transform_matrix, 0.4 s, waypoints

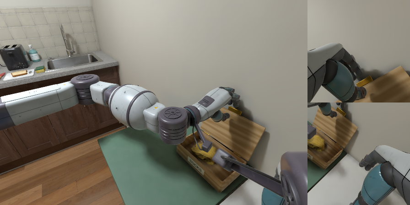R 655 -448 1006, 0 0 -100, 100 0 0, 119, tips 21 -14 152, 30 130 154, 6 130 155. L 899 -238 1035, 81 -11 -58, -57 7 -82, 28, tips 21 -34 153, 30 -82 154, 6 -82 154. Camera 395 -413 1352, 55 65 -51, 75 -66 -3
right matrix: 0.000 1.000 0.000 0.655 1.000 0.000 0.000 -0.448 0.000 0.000 -1.000 1.006; gripper: 0.119; thumb: 0.021 -0.014 0.152; index: 0.030 0.130 0.154; middle: 0.006 0.130 0.155
left matrix: -0.130 -0.571 0.810 0.899 -0.991 0.066 -0.112 -0.238 0.011 -0.818 -0.575 1.035; gripper: 0.028; thumb: 0.021 -0.034 0.153; index: 0.030 -0.082 0.154; middle: 0.006 -0.082 0.154

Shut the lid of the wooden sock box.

left matrix: -0.129 -0.566 0.814 0.903 -0.992 0.074 -0.105 -0.240 0.000 -0.821 -0.571 1.033; thumb: 0.022 -0.034 0.153; index: 0.030 -0.083 0.154; middle: 0.006 -0.082 0.155
